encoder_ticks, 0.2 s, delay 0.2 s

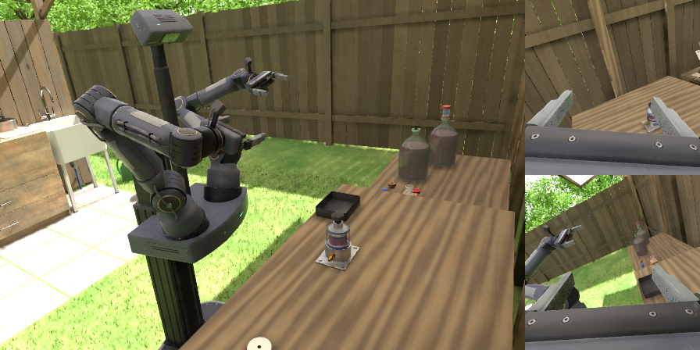R joints -34 -10 -52 105 58 92 96, 347 -196 1319, 18 98 -7, 92 -19 -34, 110. L joints -18 -56 -23 117 22 50 103, 268 304 1354, 86 -50 -7, -49 -80 -35, 110. Torso joints 556. Base. Camera 753 -1051 1560, -36 85 -37, 93 36 -8
1664,1935,1454,3238,2706,3090,3140,110,1845,1410,1782,3382,2293,2615,3215,110,556,0,0,2048

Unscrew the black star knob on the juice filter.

1664,1935,1454,3238,2706,3090,3140,110,1838,1421,1788,3380,2293,2592,3203,110,556,0,0,2048
